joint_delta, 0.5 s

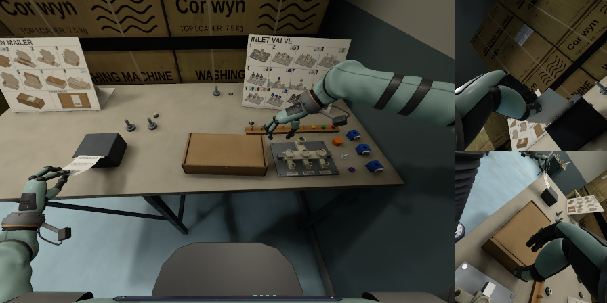R joints 77 69 -72 103 136 -65 -30, 456 -162 1029, 0 0 -100, 4 100 0, 40, tips 13 13 104, 18 66 105, 3 66 105. L joints -28 15 34 125 112 -25 -64, 337 461 1000, 87 6 -50, -50 -3 -87, 0, tips 13 -34 103, 18 -42 105, 3 -44 104. Torso joints 293. Base. Head 0 49. Camera 108 0 1413, 60 0 -80, 0 -100 0

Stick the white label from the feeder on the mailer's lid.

R501501500501500500501501t500500500i500500500m500500500 L432633429547506686474500t501492497i499507497m500502499 B500500500
